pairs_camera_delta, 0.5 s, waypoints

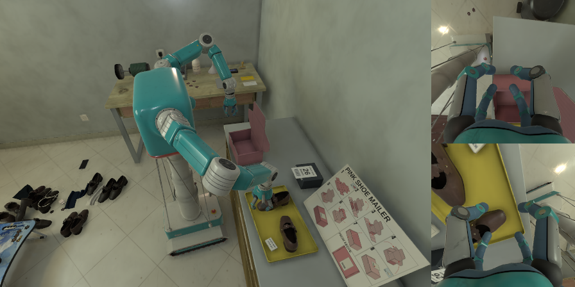R 213 279 1031, 2 76 65, -57 -53 63, 68, tips 0 -41 123, 40 0 123, 0 40 123, -40 0 123. L 100 -205 1482, 7 74 67, 55 -59 59, 37, tips 0 25 123, 26 0 123, 0 -25 123, -25 0 123. Base. Camera 1842, -6 -74 -67

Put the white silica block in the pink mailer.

R: position x=+36 y=+108 z=-106 rotation rx=+2.2 ry=+9.0 rz=+4.9 grip=-1 thumb thumb_x=+0 thumb_y=+0 thumb_z=+0 index index_x=+0 index_y=+0 index_z=+0 middle middle_x=+0 middle_y=+0 middle_z=+0 ring ring_x=-1 ring_y=+0 ring_z=+0 | L: position x=+0 y=+0 z=+0 thumb thumb_x=+0 thumb_y=+0 thumb_z=+0 index index_x=+0 index_y=+0 index_z=+0 middle middle_x=+0 middle_y=+0 middle_z=-1 ring ring_x=+0 ring_y=+0 ring_z=+0 | base forward=+0 left=+0 turn_left=+0.0
